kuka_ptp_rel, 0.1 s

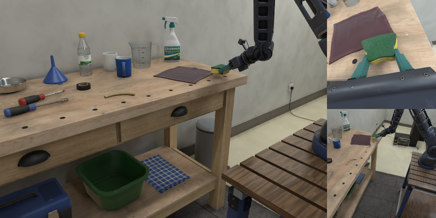R joints -3 36 -36 127 129 54 36, 806 -309 677, 83 10 -55, 12 -99 0, 61. Camera -74 772 1021, 73 -57 -38, -62 -79 0

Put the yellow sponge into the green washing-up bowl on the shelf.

PTP_REL {A1 0.01, A2 -0.07, A3 0.00, A4 0.04, A5 -0.04, A6 -0.03, A7 0.00}
GRIP(58.6)
